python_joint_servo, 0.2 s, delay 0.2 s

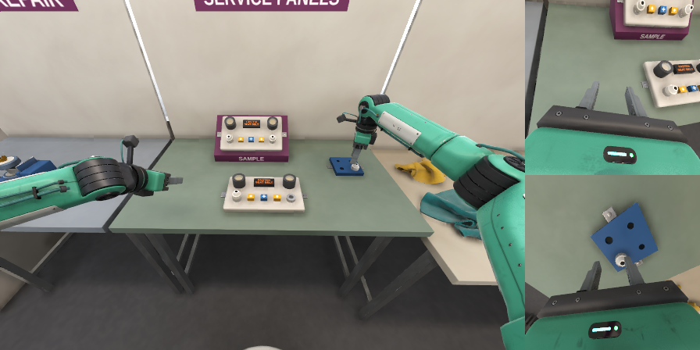R joints 87 35 -81 54 -96 95 -48, 769 -371 81, 0 0 -100, 91 -41 0, 45. L joints 92 73 -95 129 50 -52 -125, 585 290 127, 73 -21 -65, -27 -96 0, 50. Torso joints 577. Base. Head 0 40. Camera 140 0 518, 76 0 -64, 0 -100 0
right.servo_j([1.524, 0.618, -1.413, 0.939, -1.682, 1.650, -0.834])
right.gripper.move(0.045)
left.servo_j([1.608, 1.280, -1.655, 2.253, 0.874, -0.909, -2.187])
left.gripper.move(0.050)
torso.move(0.577)
base.move(0.000, 0.000, 0.000)
head.move(0.001, 0.697)

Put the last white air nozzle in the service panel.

right.servo_j([1.512, 0.608, -1.423, 0.846, -1.692, 1.619, -1.068])
head.move(-0.001, 0.697)
